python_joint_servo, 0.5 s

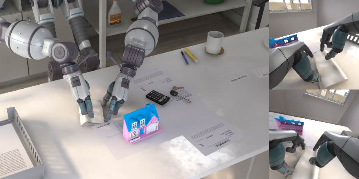R joints 88 44 -66 84 44 -57 68, 908 -253 47, 8 28 -96, 94 -33 -2, 17, tips 21 32 153, 23 84 155, 9 54 93. L joints 88 8 -62 58 62 -47 27, 904 -182 19, -17 -45 -88, -94 35 1, 52, tips 22 -8 153, 21 -108 154, 8 -54 93. Torso joints 408. Camera 2104 -780 1106, -69 42 -59, 49 87 5
right.servo_j([1.533, 0.774, -1.148, 1.467, 0.768, -0.992, 1.179])
right.gripper.move(0.017)
right.move_thumb(0.021, 0.032, 0.153)
right.move_index(0.023, 0.084, 0.155)
right.move_middle(0.009, 0.054, 0.093)
left.servo_j([1.531, 0.143, -1.078, 1.019, 1.086, -0.815, 0.478])
left.gripper.move(0.052)
left.move_thumb(0.022, -0.008, 0.153)
left.move_index(0.021, -0.108, 0.154)
left.move_middle(0.008, -0.054, 0.093)
torso.move(0.408)

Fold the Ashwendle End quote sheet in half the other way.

right.servo_j([1.503, 0.764, -1.150, 1.440, 0.743, -0.961, 1.177])
left.servo_j([1.524, 0.140, -1.081, 1.011, 1.077, -0.805, 0.479])
left.gripper.move(0.053)
left.move_thumb(0.018, -0.007, 0.153)
left.move_index(0.020, -0.108, 0.154)
left.move_middle(0.009, -0.054, 0.093)
